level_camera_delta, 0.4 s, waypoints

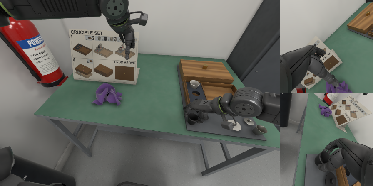R 233 430 267, 0 100 0, -73 0 69, 41, tips 13 11 105, 20 65 106, 5 64 106, -8 33 55, -18 33 50. L -40 204 434, 0 100 0, -15 0 -99, 81, tips 13 10 103, 18 -89 104, 3 -90 105, -11 -90 102, -24 -88 86. Base. Camera 474, 0 72 70, 100 0 0

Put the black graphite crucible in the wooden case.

R499503500500500500480t501507499i500493499m500493499r500501499l500500499 L500500500500500500500 B500500500
